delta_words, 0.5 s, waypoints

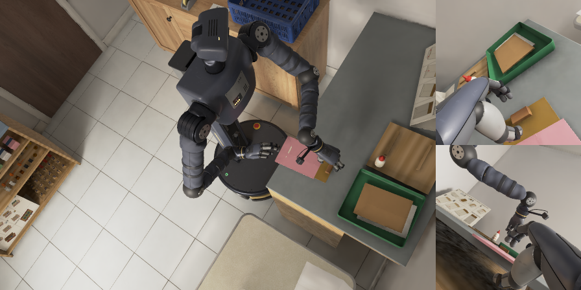R -145 1645 610, 87 49 -8, 49 -87 -4, 61, tips 15 6 125, 23 84 125, 6 80 125, -10 40 66, -22 39 60. L 100 1593 498, 4 100 -3, -86 5 51, 54, tips 15 -10 125, 24 -78 125, 6 -81 126, -10 -40 66, -21 -39 60. Base. Camera 2454, -23 90 37, 97 25 0

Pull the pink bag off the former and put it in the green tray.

R right 6 down 4 near 4 tipaway 0 close 25t500511500i500488500m500490500r500500500l501500500 L right 0 close 16t500487499i499506500m500508499r500500498l500500499 B500500500
